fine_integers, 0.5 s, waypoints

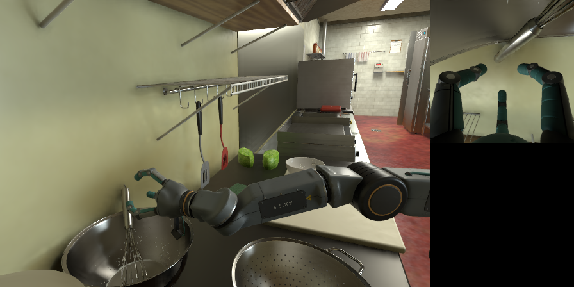R 970 161 192, 97 -25 -3, 23 80 56, 62, tips 0 -39 147, 34 19 146, -34 19 146. Camera 604 696 485, 27 -93 -27, -96 -27 -4
96972,16054,19169,6648,14675,2599,6202,0,-3925,14657,3389,1930,14645,-3355,1946,14644

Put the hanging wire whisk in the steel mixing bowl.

93045,15112,27440,6071,14895,2616,10259,0,-5948,14655,5193,2964,14644,-5135,2993,14644
